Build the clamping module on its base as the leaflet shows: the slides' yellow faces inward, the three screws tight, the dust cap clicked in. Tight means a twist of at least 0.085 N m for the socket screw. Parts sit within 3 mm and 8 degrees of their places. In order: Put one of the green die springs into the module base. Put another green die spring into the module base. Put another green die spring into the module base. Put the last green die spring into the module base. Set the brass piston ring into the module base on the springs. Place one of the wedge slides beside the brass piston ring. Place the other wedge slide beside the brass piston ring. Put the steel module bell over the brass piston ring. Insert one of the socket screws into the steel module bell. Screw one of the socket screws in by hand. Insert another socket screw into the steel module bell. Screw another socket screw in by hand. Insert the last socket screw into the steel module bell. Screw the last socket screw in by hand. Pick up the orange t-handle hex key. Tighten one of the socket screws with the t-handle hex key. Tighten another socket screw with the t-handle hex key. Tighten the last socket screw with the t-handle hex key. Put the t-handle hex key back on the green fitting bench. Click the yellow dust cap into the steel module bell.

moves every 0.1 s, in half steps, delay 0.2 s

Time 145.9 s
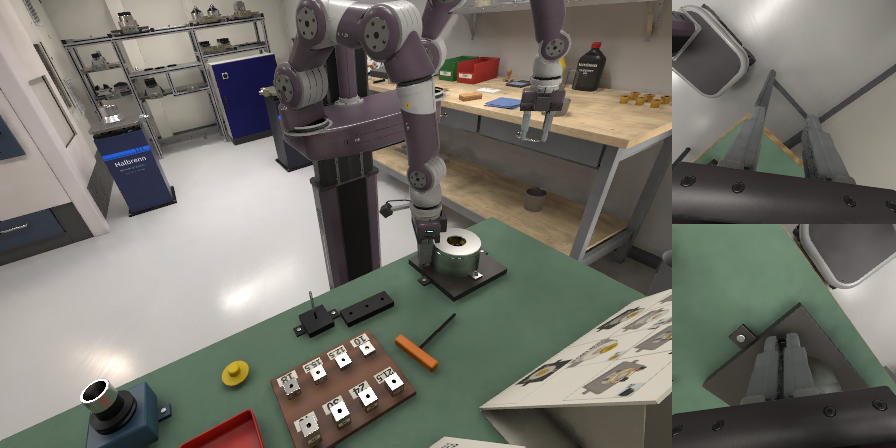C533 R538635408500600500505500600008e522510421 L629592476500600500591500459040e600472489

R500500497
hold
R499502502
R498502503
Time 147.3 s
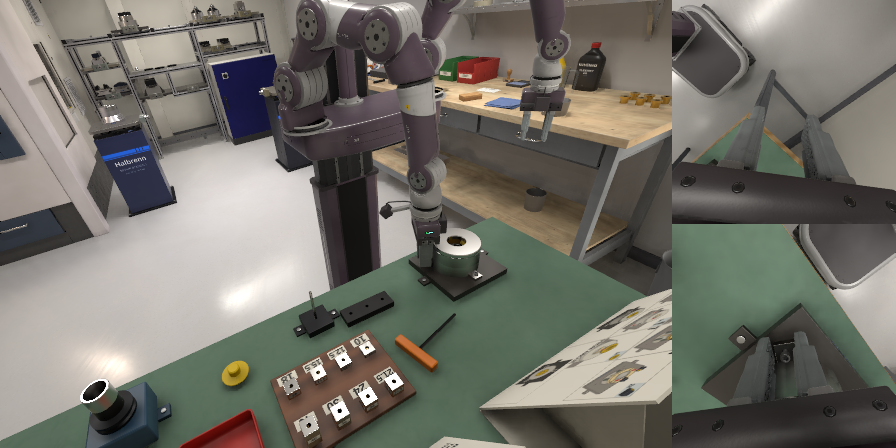C533 R538636408500600500505500600017e523511421 L629592476500600501591500458040e600472489

R489498502
R482498502500506500500
R479500502500516500500
R477500501500532500500
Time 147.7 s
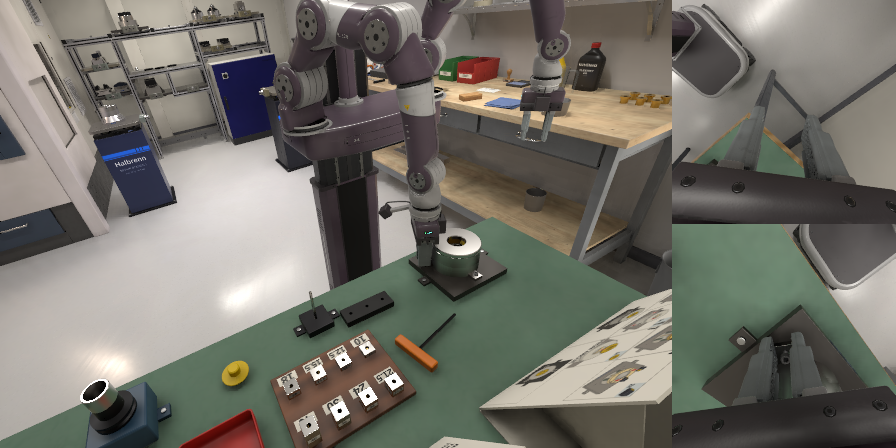C533 R537636408500600500505500600017e522511420 L629592476500600501591500458040e600472489

R478498499500550500500
R484498499500562500500
R490500498501566498500
R496498495501568498483
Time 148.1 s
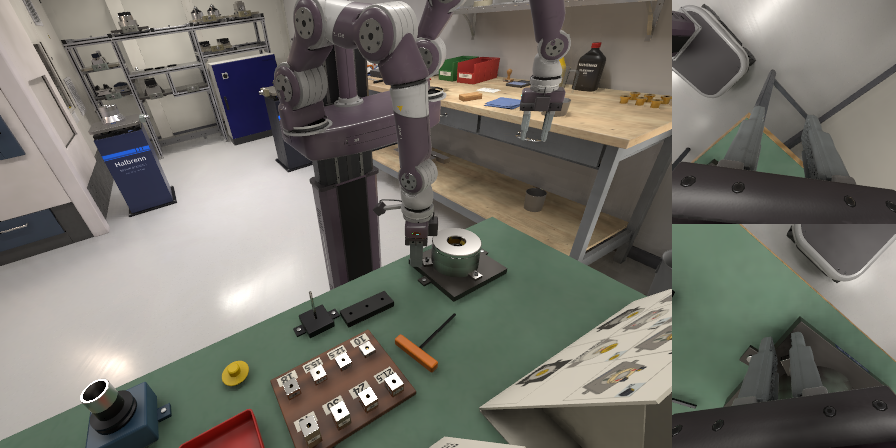C533 R533636408500600500535500594017e520511419 L629592476500600501591500458040e600472489

R499498494500568500500
R502500494500568500500
R503500495500568500500
R505498493500568500500
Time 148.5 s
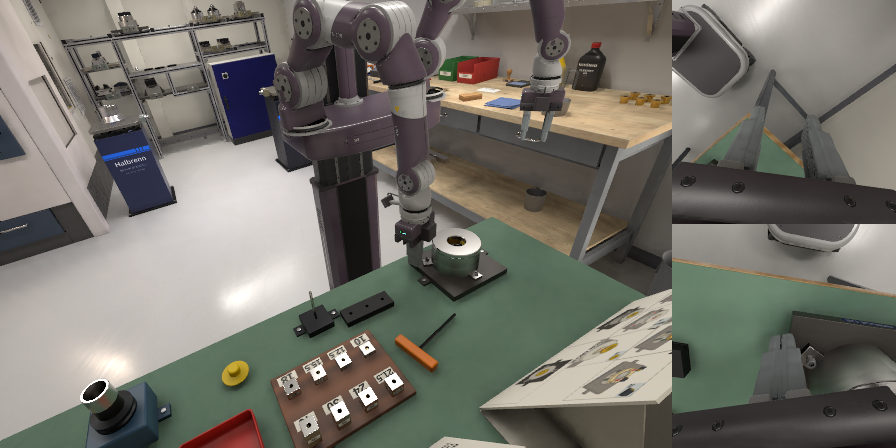C533 R532636406500600500577500563000e520511418 L629592476500600501591500458040e600472489

R506498495501566498500
R507498497501560498500
R507498497500550500500
R504498501500534500500
